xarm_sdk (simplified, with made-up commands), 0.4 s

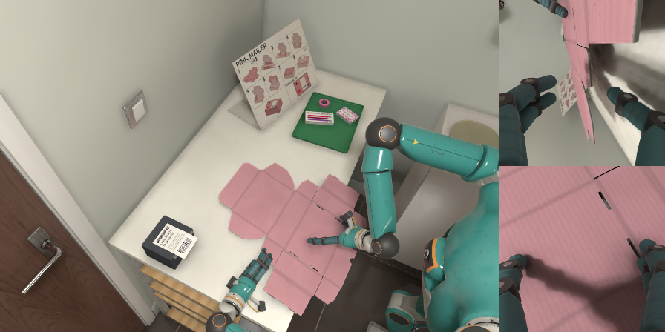R 434 -56 820, 67 -28 -69, -48 -87 -11, 126, tips 0 -76 145, 12 74 147, -12 75 146. L 583 157 862, 0 -98 -21, 43 19 -88, 59, tips 0 39 145, 12 -37 146, -12 -39 147. Base. Camera 405 569 1880, 28 -55 -78, -89 -46 0
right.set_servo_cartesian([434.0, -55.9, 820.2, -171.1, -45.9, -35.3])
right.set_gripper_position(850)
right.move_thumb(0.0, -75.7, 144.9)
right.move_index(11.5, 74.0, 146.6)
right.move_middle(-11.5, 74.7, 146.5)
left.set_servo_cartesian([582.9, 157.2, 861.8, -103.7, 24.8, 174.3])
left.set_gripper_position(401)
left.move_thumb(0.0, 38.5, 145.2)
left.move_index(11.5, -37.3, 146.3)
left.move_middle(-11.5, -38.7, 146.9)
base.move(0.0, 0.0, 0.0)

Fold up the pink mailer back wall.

right.set_servo_cartesian([435.3, -57.1, 815.6, -171.1, -45.6, -35.2])
right.set_gripper_position(794)
right.move_thumb(0.0, -73.5, 145.7)
right.move_index(11.5, 74.2, 146.2)
right.move_middle(-11.5, 68.7, 148.5)
left.set_servo_cartesian([583.9, 104.8, 853.7, -103.4, 22.6, 174.4])
left.set_gripper_position(402)
left.move_thumb(0.0, 38.8, 145.2)
left.move_index(11.5, -37.9, 146.3)
left.move_middle(-11.5, -38.6, 146.8)
base.move(0.0, -0.2, 0.0)
